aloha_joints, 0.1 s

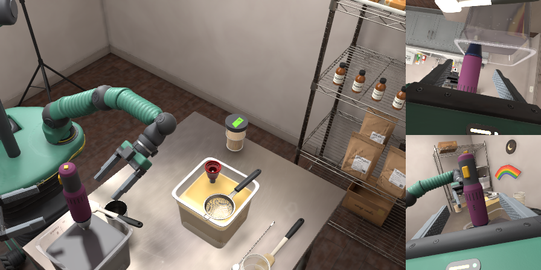R joints 31 23 13 99 89 88 -122, 557 -101 1258, 34 94 5, 94 -34 0, 109. L joints 29 52 45 41 28 96 93, 598 98 1212, -4 -88 -47, 100 -4 0, 88. Torso joints 605. Base. Camera 1385 -259 2210, -52 50 -69, 69 72 1
[0.505, 0.908, 0.785, 0.711, 0.492, 1.675, 1.624, 0.80, 0.538, 0.396, 0.232, 1.734, 1.549, 1.535, -2.126, 0.99, 0.605, 0.000, 0.000, 0.000]

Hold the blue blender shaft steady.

done
